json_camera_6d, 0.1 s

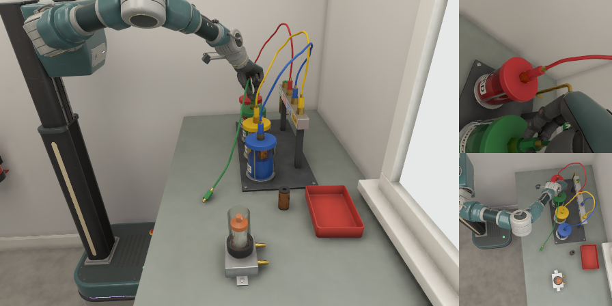R 81 -201 1101, 29 91 30, 40 -39 83, 6, tips 13 33 123, 24 56 125, 5 52 123, -10 43 56, -22 42 51. Base. Camera 1356, -5 -87 -49
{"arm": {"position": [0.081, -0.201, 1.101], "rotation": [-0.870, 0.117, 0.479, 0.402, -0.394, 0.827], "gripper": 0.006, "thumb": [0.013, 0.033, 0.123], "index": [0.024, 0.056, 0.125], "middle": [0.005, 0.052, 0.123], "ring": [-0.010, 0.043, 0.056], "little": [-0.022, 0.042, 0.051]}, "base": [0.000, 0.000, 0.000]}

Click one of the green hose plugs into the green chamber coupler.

{"arm": {"position": [0.079, -0.186, 1.107], "rotation": [-0.873, 0.112, 0.475, 0.402, -0.388, 0.830], "gripper": 0.000, "thumb": [0.019, 0.061, 0.111], "index": [0.021, 0.041, 0.119], "middle": [0.005, 0.041, 0.118], "ring": [-0.010, 0.043, 0.056], "little": [-0.021, 0.041, 0.051]}, "base": [0.000, 0.000, 0.000]}
